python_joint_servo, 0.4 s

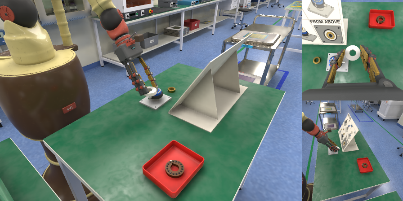R joints -33 -22 75 98 -94 17 -60, 488 198 129, 56 2 -83, 3 -100 0, 55. Torso joints 260. Camera 908 -298 486, -53 65 -55, 78 62 -3
arm.servo_j([-0.568, -0.390, 1.312, 1.710, -1.642, 0.293, -1.043])
arm.gripper.move(0.055)
torso.move(0.260)

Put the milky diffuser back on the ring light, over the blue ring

arm.servo_j([-0.743, -0.331, 1.260, 1.706, -1.582, 0.321, -1.044])
arm.gripper.move(0.045)
